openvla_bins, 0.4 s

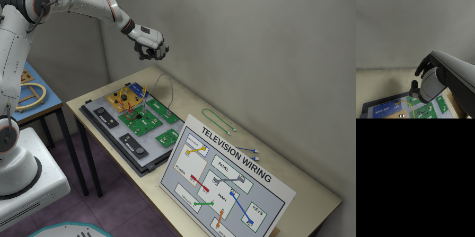R -109 -262 1406, 6 66 74, 100 -9 -1, 6, tips 25 47 155, 26 87 157, 9 61 106, -14 57 93, -30 55 85. Base. Camera 967, 0 -74 -67

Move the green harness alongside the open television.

128 128 128 128 128 128 11 128 128 128 128 128 128 128 128 128 128 128 128 128 128 128 153 40 128
